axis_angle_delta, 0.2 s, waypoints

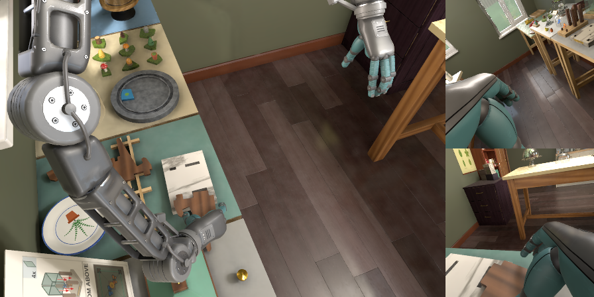R 280 -378 53, -46 50 -73, 74 68 0, 52, tips 15 1 125, 15 93 125, 6 44 74, -10 40 66. L 516 18 268, 0 -10 -100, -72 69 -7, 96, tips 15 12 123, 21 -106 124, 4 -106 125, -13 -107 122. Base. Camera 481 -668 837, -25 51 -82, 90 43 -1

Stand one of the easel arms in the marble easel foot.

right position: 0.1 0.2 -1.5; rotation: -0.61 -0.53 -0.59 0.5; gripper: 5.1; thumb: 0.0 0.0 0.0; index: 0.0 0.0 0.0; middle: 0.0 0.0 0.0; ring: 0.0 0.0 0.0
left position: 0.0 0.0 0.0
